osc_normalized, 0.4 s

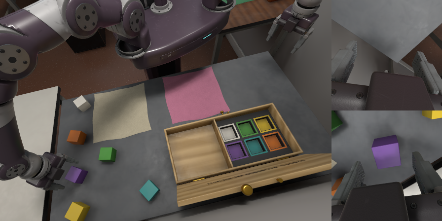R 266 -627 876, 0 1 -100, 63 -78 -1, 81. L 303 325 978, 0 0 -100, -99 -16 0, 94. Base. Camera 551 -301 1475, -44 16 -88, 51 85 -10

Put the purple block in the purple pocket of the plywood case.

[-0.014, -0.015, -0.296, 0.000, 0.000, 0.000, -0.72, 0.000, -0.002, 0.001, 0.000, 0.000, 0.000, -1.00, 0.000, 0.000, 0.000]
